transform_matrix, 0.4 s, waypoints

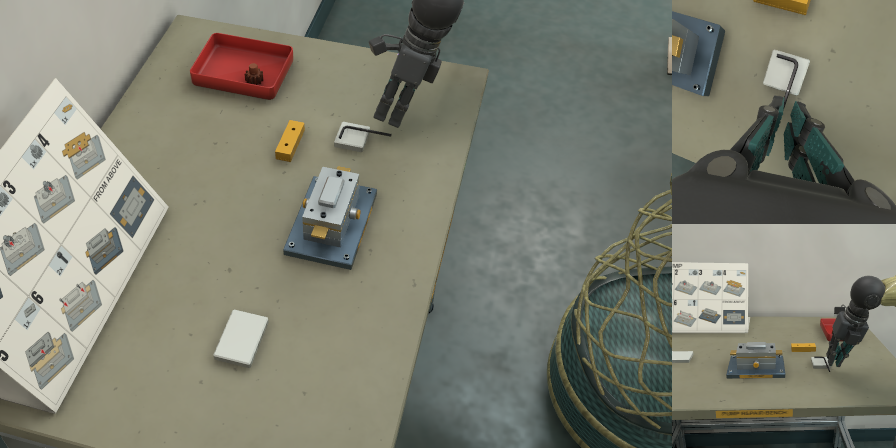R 729 -134 66, 32 11 -94, -30 -93 -21, 13. Camera 931 1039 1132, -6 -65 -76, -100 8 0
matrix: 0.899 -0.303 0.316 0.729 -0.351 -0.930 0.109 -0.134 0.261 -0.209 -0.942 0.066; gripper: 0.013

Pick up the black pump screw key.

matrix: 0.933 -0.308 0.187 0.731 -0.360 -0.815 0.454 -0.148 0.013 -0.491 -0.871 0.063
